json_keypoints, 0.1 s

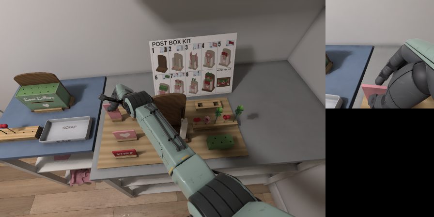R 760 268 947, 19 63 -75, 95 -31 -2, 10, tips 19 35 149, 21 76 151, 8 53 89, -13 49 79. Base. Camera 283 143 1506, 56 -12 -82, -28 -96 -5
{"arm": {"points": [737.0, 192.8, 1037.1, 745.6, 273.0, 946.9, 774.1, 263.5, 946.2], "thumb": [19.3, 35.3, 148.8], "index": [20.9, 76.0, 150.5], "middle": [8.2, 52.8, 89.4], "ring": [-13.4, 49.0, 79.3]}, "base": [0.0, 0.0, 0.000]}

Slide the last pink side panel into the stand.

{"arm": {"points": [737.4, 193.0, 1037.4, 748.2, 272.3, 947.2, 772.3, 264.3, 946.6], "thumb": [19.3, 39.8, 148.8], "index": [20.9, 71.5, 150.5], "ring": [-13.4, 48.8, 78.7]}}
